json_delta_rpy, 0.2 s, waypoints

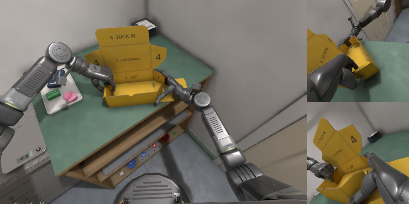R 516 -26 881, -1 98 -18, 99 4 15, 96, tips 15 -36 106, 21 129 107, 4 130 108, -13 131 104, -31 125 83. L 496 168 887, 1 -8 -100, -8 99 -8, 12, tips 15 -26 124, 16 -61 125, 7 -46 61, -10 -40 60, -22 -40 54. Base. Head -2 52. Camera 87 -17 1365, 58 -1 -82, -4 -100 -1

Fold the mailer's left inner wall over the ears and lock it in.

{"right": {"position": {"x": 0.8, "y": 0.6, "z": -2.8}, "rotation": {"roll": 0.4, "pitch": 0.4, "yaw": -0.1}, "thumb": {"thumb_x": -0.5, "thumb_y": 0.1, "thumb_z": 0.1}, "index": {"index_x": -0.6, "index_y": 0.2, "index_z": -0.4}, "ring": {"ring_x": -0.3, "ring_y": 0.1, "ring_z": 0.4}, "little": {"little_x": 0.6, "little_y": -0.2, "little_z": 0.4}}, "left": {"position": {"x": -2.7, "y": 3.3, "z": -14.1}, "rotation": {"roll": 0.0, "pitch": 1.1, "yaw": 0.3}, "grip": 0.11, "thumb": {"thumb_x": 0.0, "thumb_y": -2.0, "thumb_z": 0.0}, "index": {"index_x": -0.3, "index_y": -2.5, "index_z": 0.2}, "middle": {"middle_x": -1.0, "middle_y": 4.0, "middle_z": 15.0}, "ring": {"ring_x": 0.0, "ring_y": 0.0, "ring_z": 5.0}, "little": {"little_x": 1.0, "little_y": 1.0, "little_z": 5.0}}, "base": {"forward": 0.0, "left": 0.1, "turn_left": 0.0}}
